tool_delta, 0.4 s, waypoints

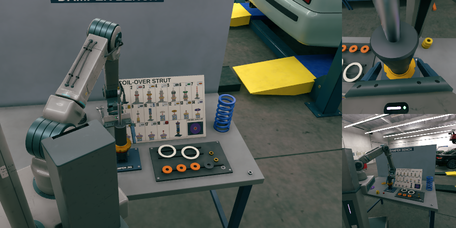R -152 944 994, 23 71 -66, -95 0 -33, 101. Base. Camera 1053, 4 62 79, 100 -6 0

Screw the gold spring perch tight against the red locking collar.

R500501501557500444500 B500500500
